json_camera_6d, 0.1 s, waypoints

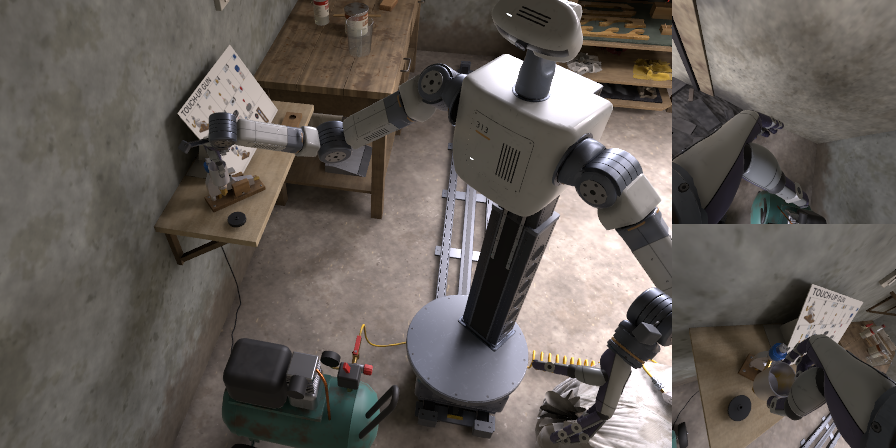R -343 -167 1525, 3 67 74, -49 -64 60, 33, tips 15 13 124, 15 78 125, 6 44 65, -10 41 57, -22 40 52. L 356 296 882, -86 26 43, -16 -95 25, 96, tips 15 12 123, 21 -106 124, 4 -106 125, -13 -107 122, -28 -104 102. Base. Camera 1215, -3 -67 -74
{"right": {"position": [-0.343, -0.167, 1.525], "rotation": [-0.872, 0.378, -0.313, -0.490, -0.635, 0.597], "gripper": 0.033, "thumb": [0.015, 0.013, 0.124], "index": [0.015, 0.078, 0.125], "middle": [0.006, 0.044, 0.065], "ring": [-0.010, 0.041, 0.057], "little": [-0.022, 0.040, 0.052]}, "left": {"position": [0.356, 0.296, 0.882], "rotation": [-0.479, -0.143, -0.866, -0.165, -0.954, 0.249], "gripper": 0.096, "thumb": [0.015, 0.012, 0.123], "index": [0.021, -0.106, 0.124], "middle": [0.004, -0.106, 0.125], "ring": [-0.013, -0.107, 0.122], "little": [-0.028, -0.104, 0.102]}, "base": [0.000, 0.000, 0.000]}

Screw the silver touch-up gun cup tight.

{"right": {"position": [-0.343, -0.166, 1.525], "rotation": [-0.600, 0.604, -0.524, -0.799, -0.423, 0.428], "gripper": 0.038, "thumb": [0.016, 0.010, 0.124], "index": [0.016, 0.082, 0.125], "middle": [0.006, 0.044, 0.071], "ring": [-0.010, 0.041, 0.060], "little": [-0.021, 0.039, 0.055]}, "left": {"position": [0.357, 0.295, 0.881], "rotation": [-0.480, -0.142, -0.866, -0.171, -0.953, 0.251], "gripper": 0.096, "thumb": [0.015, 0.012, 0.123], "index": [0.021, -0.106, 0.124], "middle": [0.004, -0.106, 0.125], "ring": [-0.013, -0.107, 0.122], "little": [-0.028, -0.104, 0.102]}, "base": [0.000, 0.000, 0.000]}
